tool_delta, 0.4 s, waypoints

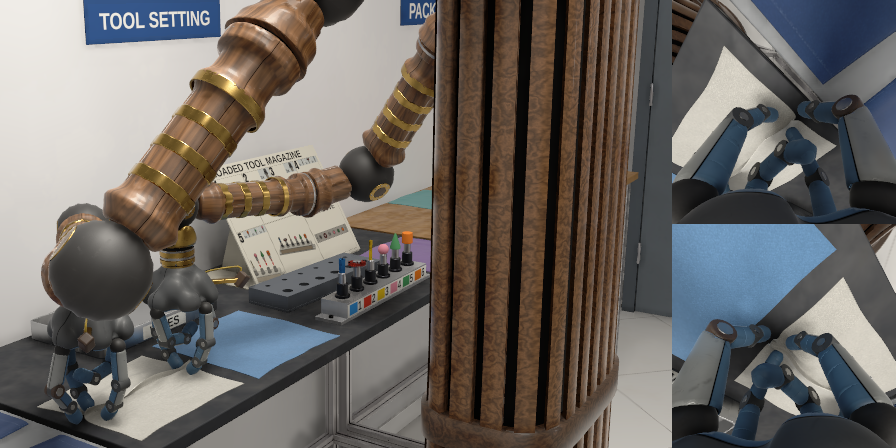R -270 628 1523, 2 100 -1, -54 0 -84, 0, tips 0 -39 179, 18 0 179, 0 -26 113, -15 0 179. L -381 626 1351, -1 100 0, -55 0 -84, 0, tips 0 40 179, 25 0 182, 0 26 113, -17 0 179. Base. Camera 648, 0 24 97, 100 0 0

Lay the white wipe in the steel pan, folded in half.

R500500500500499500501t500500500i500501500m500500500r499500500 L499500502500498500500t500500500i486500495m500500500r499500500 B500500500
